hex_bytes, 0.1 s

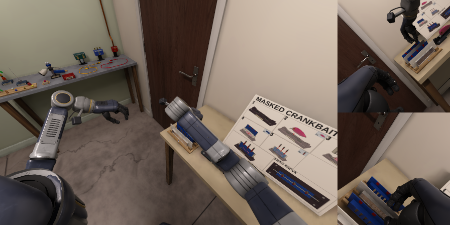R 106 486 443, 6 100 7, 66 -9 75, 18, tips 15 30 125, 24 63 125, 6 63 125, -10 40 66, -21 39 59. L -232 451 443, 31 94 14, -85 34 -40, 30, tips 15 -24 124, 24 -69 125, 6 -70 125, -10 -40 66, -21 -39 60. Base. Camera 614, 0 68 74, 100 0 0

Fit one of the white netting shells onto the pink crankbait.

8497618278567F78A3CF5800800800800800800800800800800800800800800800800800800800800800B00800800800800800800800800800800800800800800800800800800
